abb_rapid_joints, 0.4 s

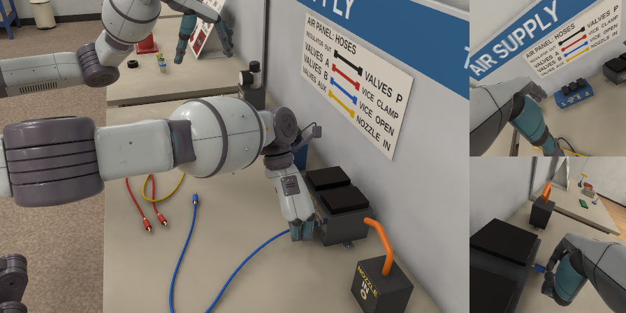R joints -32 140 51 73 88 -85 135, 898 -454 30, 19 13 -97, -23 -96 -17, 0, tips 24 45 132, 28 68 134, 8 54 89. L joints 118 11 -41 88 39 -115 45, 832 -13 312, 0 0 -100, -100 0 0, 119, tips 21 14 152, 30 -130 154, 6 -130 154. Torso joints 305. Base. Camera 515 -1001 678, 31 77 -56, 92 -38 -1
T_ROB_R: MoveAbsJ [-32.5,139.5,50.7,72.8,87.9,-84.9,135.2], vmax, fine, tool0;
T_ROB_R: g_MoveTo 0.0;
T_ROB_R: Set_thumb [24.0,45.0,132.1];
T_ROB_R: Set_index [27.6,67.5,134.3];
T_ROB_R: Set_middle [8.4,54.4,89.5];
T_ROB_L: MoveAbsJ [117.8,11.2,-41.1,87.8,39.3,-115.2,44.7], vmax, fine, tool0;
T_ROB_L: g_MoveTo 119.0;
T_ROB_L: Set_thumb [21.4,13.5,151.9];
T_ROB_L: Set_index [29.9,-129.6,153.6];
T_ROB_L: Set_middle [5.8,-130.1,154.5];
Set_torso [304.7];
Set_base [0.0,0.0,0.0];

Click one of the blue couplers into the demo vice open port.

T_ROB_R: MoveAbsJ [-32.7,140.2,50.9,71.4,88.3,-85.0,134.3], vmax, fine, tool0;
T_ROB_R: Set_thumb [25.0,50.0,130.6];
T_ROB_R: Set_index [28.2,62.0,132.8];
T_ROB_R: Set_middle [8.5,54.5,84.3];
T_ROB_L: MoveAbsJ [117.8,11.2,-41.1,87.7,39.3,-115.1,44.7], vmax, fine, tool0;
